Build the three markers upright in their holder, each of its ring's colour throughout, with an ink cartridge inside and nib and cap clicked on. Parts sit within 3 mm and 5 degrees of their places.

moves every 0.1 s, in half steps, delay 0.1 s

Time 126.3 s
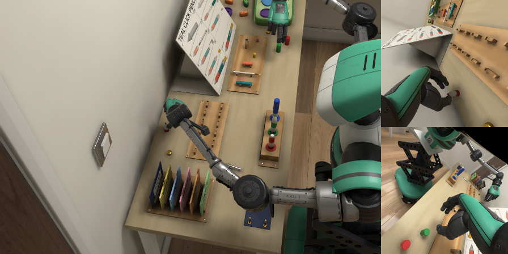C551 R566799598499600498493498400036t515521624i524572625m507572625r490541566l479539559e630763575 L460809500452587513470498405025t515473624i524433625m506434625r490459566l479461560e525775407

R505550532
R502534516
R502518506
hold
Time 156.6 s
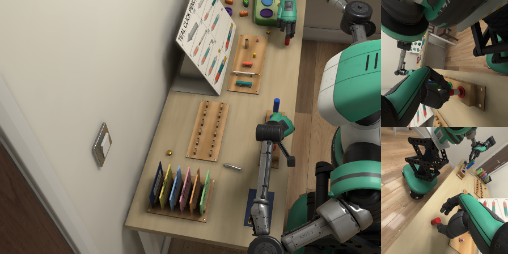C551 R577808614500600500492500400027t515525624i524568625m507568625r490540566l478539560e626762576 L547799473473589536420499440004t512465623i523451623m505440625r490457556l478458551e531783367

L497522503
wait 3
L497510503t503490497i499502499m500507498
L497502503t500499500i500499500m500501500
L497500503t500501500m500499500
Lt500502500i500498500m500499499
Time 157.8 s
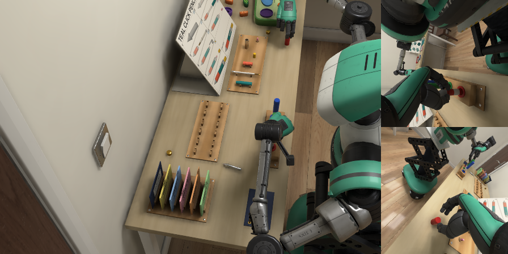C551 R577808614500600500492500400027t515525624i524568625m507568625r490540566l478539560e626762576 L547799474473590534420499440012t512469623i523447623m505437625r490457556l478458551e531783367

Lt503504501m501498500r500502507l501502506
Lt502500501i499496501l500501503
Rt500499500i500501500m499501500 Li499498500r500500504l500500503
Rt500496500i500505500m499504500 L500494500r500500502l500500502
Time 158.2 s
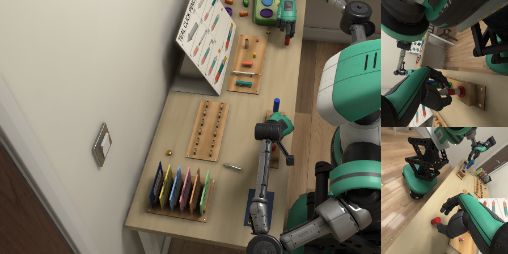C551 R577808614500600500491500400027t515525624i524568625m507568625r490540566l478539560e626762576 L547799474473590534420499440024t515474624i524435625m506434626r490460563l478460556e531783367

R502498499 L500488500r500500502
Rm500503500 L499476498r500500502
R500500500i500501500 L496464493r500500502l501500501
R498502501 L488454480
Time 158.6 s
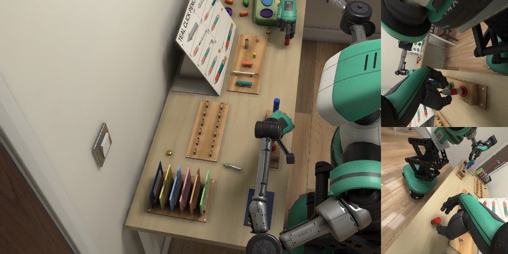C551 R577808614500600500492500400035t515522624i524572625m506572625r490540566l478539560e626762576 L546796474473590535420499440024t515473625i523434625m506434626r490459565l478460558e531782368

R499504502498500501500 L476450465
R499504502 L461454444l500501501
R500502500 L450462427
L440472413
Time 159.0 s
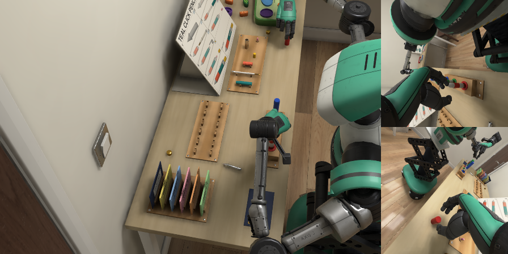C551 R577809615500600499492499400036t515522624i524572625m506573625r490540566l478539560e625762576 L541786465473590535420500440024t515473625i523434625m506434626r490459566l479461559e532779363

L436480406e544486427
L437486410e544484434
L444490418
L457496437
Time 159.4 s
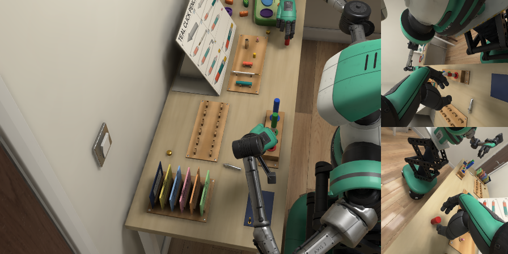C551 R577809614500600499492499400036t515522624i524572625m506573625r490540566l478539560e625762576 L529782447474590535420500440024t515473625i523434625m506434626r490459566l478461559e540776349

L469498457
L483500476
L493500490
L499500498498500501500
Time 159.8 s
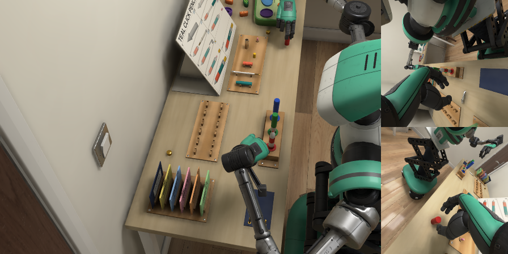C551 R577809614500600499492499400036t515522624i524572625m506573625r490540566l478539560e625762576 L523781439474590535420500440024t515473625i523434625m506434626r490459566l478461559e544775344

hold
hold
R500514500t500503500i500497500m500497500
R500528500502500501500t500504500i500495500m500495500
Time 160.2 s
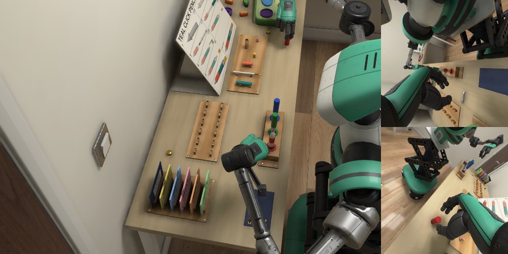C551 R577809614500600499492499400036t515522624i524572625m506573625r490540566l478539560e625762576 L523781439474590534420499440024t515473625i523434625m506434626r490459566l478461559e544775344

R500534500t500504500i500495500
R500530500t500504500i500495500m500495500
R500520500i500495500m500495500
R500512500t500503500i500495500m500495500
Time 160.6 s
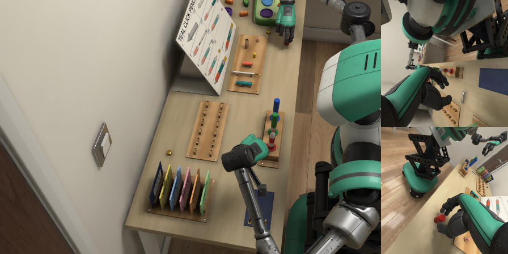C551 R577815615500600500491500400025t515526624i524566625m506567625r490540566l478539560e626763576 L523781439474590534420499440024t515473625i523434625m506434626r490459566l478461559e544775344

Rt500503500i500495500m500495500
Rt500503500i500495500m500495500
Rt500504500i500495500m500495500
Rt500504500i500494500m500495500
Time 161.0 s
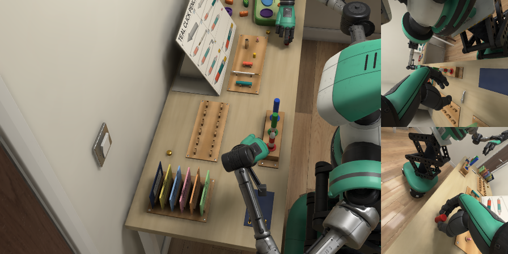C551 R577816615500600500491500400016t515529624i524560626m506560625r490540566l478539560e626763576 L523781439474590534420499440024t515473625i523434625m506434626r490459566l478461559e544775344

Rt500499500i500499500m500495500
Rt501504499i499497499m500498499
Rt501512497i499495498m500496498r500500498l501500498
Rt502519494i498492497m500495496r500500497
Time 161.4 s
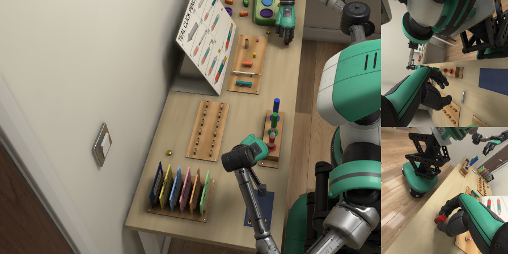C551 R577816615500600500492500400014t515529624i524558626m506557626r490540566l478539560e626763576 L523781439474590534420499440024t515473625i523434625m506434626r490459566l478461559e544775344

Rt501514496i499494498m500495497l501500497
Rt501514496i499492497m500494497r500500497l501500497
Rm499493497r500500497
R500496500i498491497r500500497l500500498
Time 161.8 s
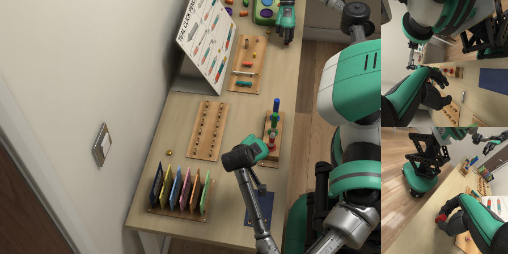C551 R577816615500600500491500400011t515532624i524558626m507558625r490540562l479539556e626763576 L523781439474590534420499440024t515473625i523434625m506434626r490459566l478461559e544775344

R500488500t502515496r500500497l500500498
R499476496m500493497l500500498
R499462490r500501497l500501498
R496454478t503516495m500492497l500501498
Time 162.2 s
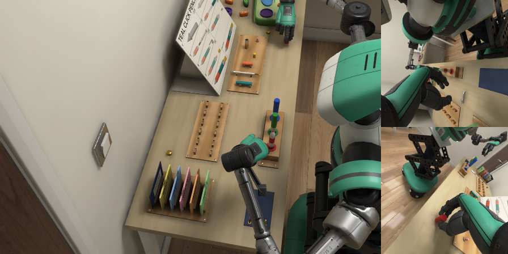C551 R577813614500600501492500400011t514531624i524558626m506558625r491540559l479539554e626763576 L523781439474590534420499440024t515473625i523434625m506434626r490459566l478461559e544775344

R493450467498500499500i498491497
R492450457t503517495r499501499l500501499e526498497
R488446441r499501499l500501499e531494493 Le500496500
R485442423t502518494i498490496e537494490
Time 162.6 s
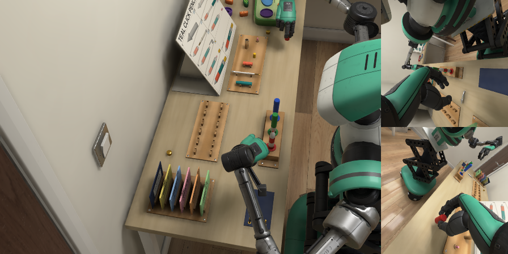C551 R575803607500600500492500400011t515532624i524558626m506557625r490541557l479541552e630763575 L523781439474590534420499440024t515473625i523434625m506434626r490459566l478461559e544775344

R482444407t502519494m499491496r500501499l500501499e537506492
R478446400e527514494
R479452398496500499500r500502499e517524495 Le500502500
R479456396
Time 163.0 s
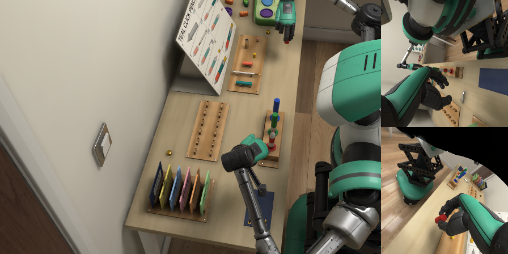C551 R571792589500600500492501400010t515532624i524557625m506557625r490542556l478542551e637763573 L523781439474590534420499440024t515473625i523434625m506434626r490459566l478461559e544775344

R478460394
R478466392
R475468391496500501500
R475472391
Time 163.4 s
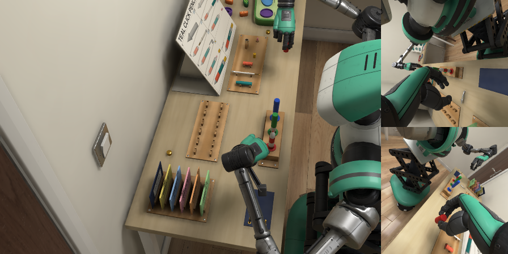C551 R567785567501600500492500400010t515532624i524557625m505557625r490543556l478542551e639766573 L523781439474590534420499440024t515473625i523434625m506434626r490459566l478461559e544775344

R475474391496500499500
R475476389
R475478389
R477482388496500501500
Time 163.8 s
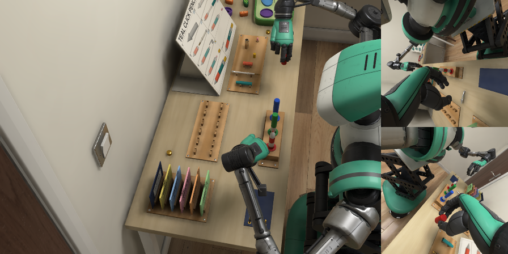C551 R562780545502600499492499400010t515532624i524558625m505557625r490543556l478542551e636765574 L523781439474590534420499440024t515473625i523434625m506434626r490459566l478461559e544775344

R477484388
R474486387496500499500
R474486387496500499500
R474490387
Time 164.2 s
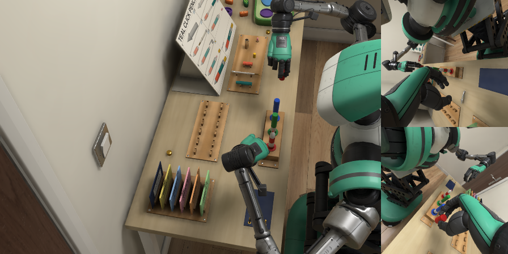C551 R558777523502600497492498400010t515532624i524558625m505557625r490543556l478542551e628761575 L523781439474590534420499440024t515473625i523434625m506434626r490459566l478461559e544775344

R476492386
R476496386496500501500
R474498387
R474502387496500501500e418458488
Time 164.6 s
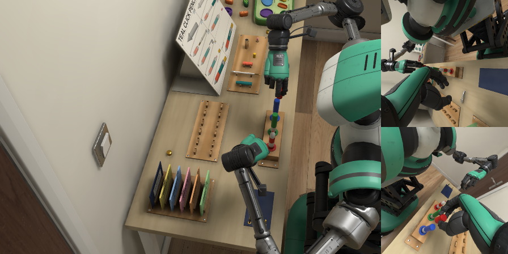C551 R554776501502600497492497400010t515532624i524558625m505557625r490543556l478542551e615753576 L523781439474590534420499440024t515473625i523434625m506434626r490459566l478461559e544775344

R476508393e416464482
R479514404496500501500e423470478
R483520426e440478479
R487522447496502501500
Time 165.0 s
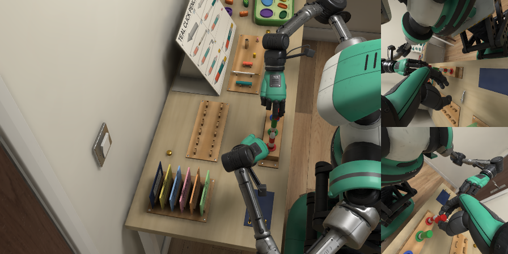C551 R549777480503600496492496400010t515532624i524558625m505557625r490543556l478542551e599745572 L523781439474590534420499440024t515473625i523434625m506434626r490459566l478461559e544775344

R492518471
R497514488
R499508496
hold
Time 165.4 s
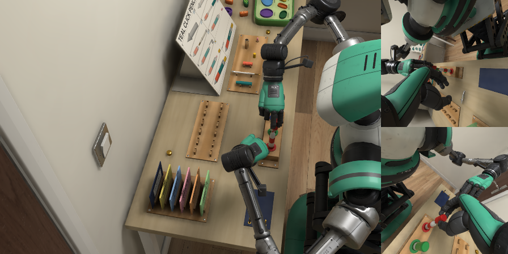C551 R548781475502600495492495400010t515532624i524558625m505557625r490543556l478542551e593744570 L523781439474590534420499440024t515473625i523434625m506434626r490459566l478461559e544775344

hold
hold
R499506502501500502500
R497514503501500504500
R497524503504500505500
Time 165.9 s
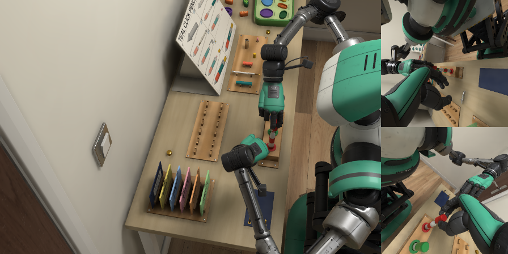C551 R548782475502600494491495401010t515532624i524558625m505557625r490543556l478542551e593744570 L523781439474590534420499440024t515473625i523434625m506434626r490459566l478461559e544775344

R496530501
R498534501
R500534500
R502530499
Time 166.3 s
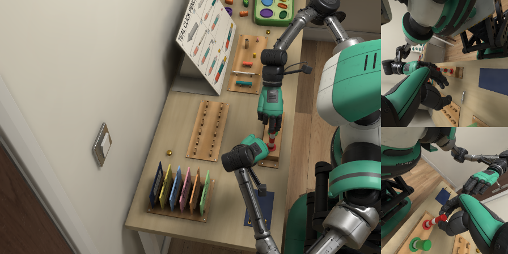C551 R547787475500600496492496400010t515532624i524558625m505557625r490543556l478542551e593745571 L523781439474590534420499440024t515473625i523434625m506434626r490459566l478461559e544775344

R502520499
R502510499
hold
R500500500
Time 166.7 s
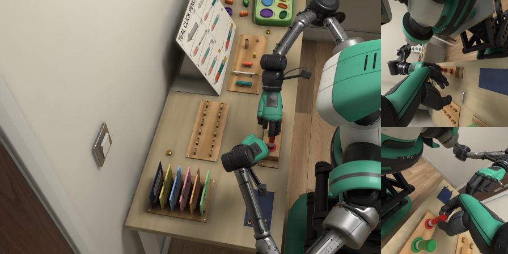C551 R547792475500600496492496400010t515532624i524558625m505557625r490543556l478542551e593746571 L523781439474590534420499440024t515473625i523434625m506434626r490459566l478461559e544775344

hold
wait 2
R500502500t503525491i497487495m500489495
R500508500t503526489i497486494m500488494
R500512500t503526489
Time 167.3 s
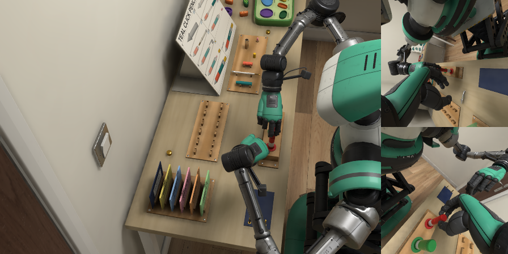C551 R547792475500600496492496400010t515532624i524557625m506557625r490543556l478542551e593746571 L523781439474590534420499440024t515473625i523434625m506434626r490459566l478461559e544775344

R502516499
R502516501
R501516502
R501516502
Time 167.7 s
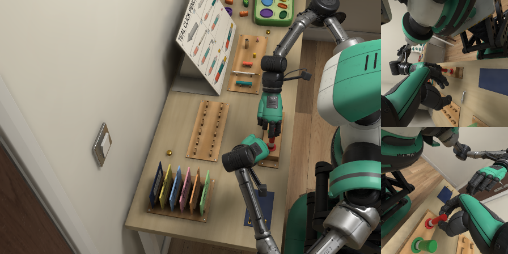C551 R547793475499600496491496400010t515532624i524557625m506557625r490543556l478542551e593747571 L524781439474590534420499440024t515473625i523434625m506434626r490459566l478461559e544775344

hold
R502518501
hold
R501518502
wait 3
R502508501t501514496i498493498m500494497
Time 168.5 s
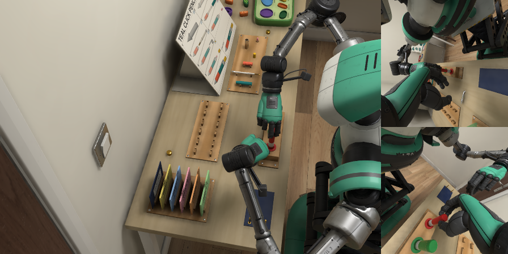C551 R547794475499600495491495400010t515532624i524556625m506557625r490543556l478542551e593747571 L524781439474590534420499440024t515473625i523434625m506434626r490459566l478461559e544775344

R502500501t500501500i500499500m500499500
Rt500499500i500501500m500501500
R500502500t500499500i500501500m500502500
Rt500499500i500502500m500503500
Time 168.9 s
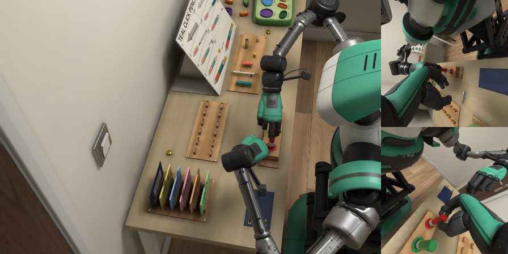C551 R547793475499600496492496400013t515529624i524558625m506558625r490543556l478542551e593747571 L523781439474590534420499440024t515473625i523434625m506434626r490459566l478461559e544775344

Rt500498500i500503500m500503500
Rt500494499i500509499m500509500r500498504l500499503
Rt500495500i499508500r500499503
Rt501498500r500498507l501498506
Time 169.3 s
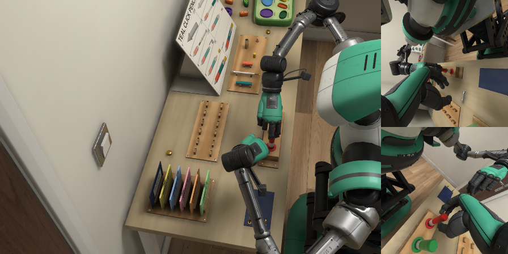C551 R547793475500600496492496400023t514526624i524564625m506564625r490542558l478541552e593747571 L523781439474590534420499440024t515473625i523434625m506434626r490459566l478461559e544775344

Rr500500504l500499504
R500496500t500496500i500507500m500506500r500500504l500500503
R500488500t500492500i500509500m500509500r500500502l500500502
R500478500i500508500r500500502
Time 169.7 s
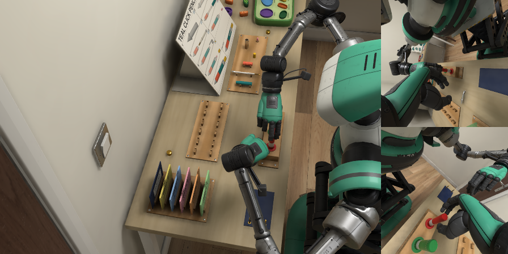C551 R547793475500600496492496400032t515523624i524571625m506571625r490542563l478540557e593747571 L523781439474590534420499440024t515473625i523434625m506434626r490459566l478461559e544775344

R499468502
R494460510r500499501l501500501
R488456522r500499501
R475460538
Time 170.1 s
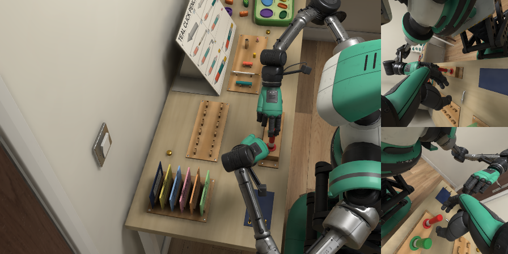C551 R546786476499600496492496400044t515517624i524576625m506577625r490541565l478540558e594745571 L523781439474590534420499440024t515473625i523434625m506434626r490459566l478461559e544775344

R465468552r500499501l500499501
R461476559
R462480558r500500501
R470486548
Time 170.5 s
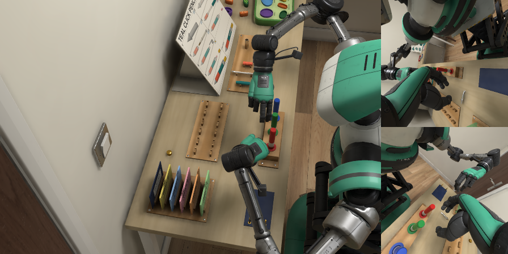C551 R539780487499600496492496400045t515517624i524576625m506577625r490540566l478539559e596745572 L523781439474590534420499440024t515473625i523434625m506434626r490459566l478461559e544775344

R478490533
R488494518
R496498507
hold
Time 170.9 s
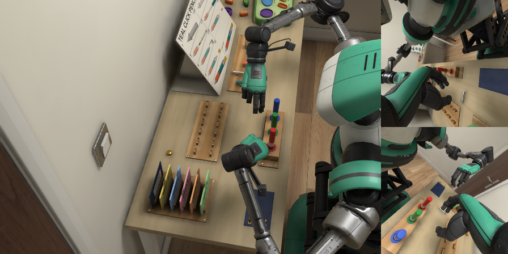C551 R535778493500600496492496400045t515517624i524576625m506577625r490540566l478539560e597746572 L523781439474590534420499440024t515473625i523434625m506434626r490459566l478461559e544775344

R500500500
hold
hold
hold
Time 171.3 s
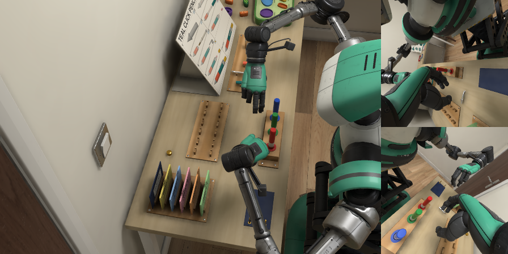C551 R535778493500600496492496400045t515517624i524576625m506577625r490540566l478539560e597746572 L523781439474590534420499440024t515473625i523434625m506434626r490459566l478461559e544775344

hold
hold
hold
hold
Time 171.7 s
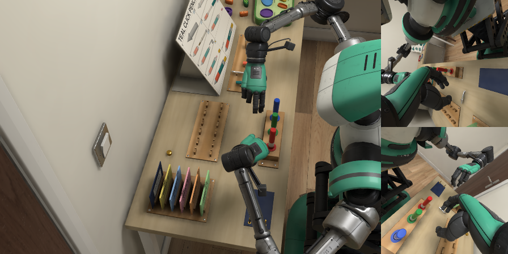C551 R535778493500600496492496400045t515517624i524576625m506577625r490540566l478539560e597746572 L523781439474590534420499440024t515473625i523434625m506434626r490459566l478461559e544775344

done
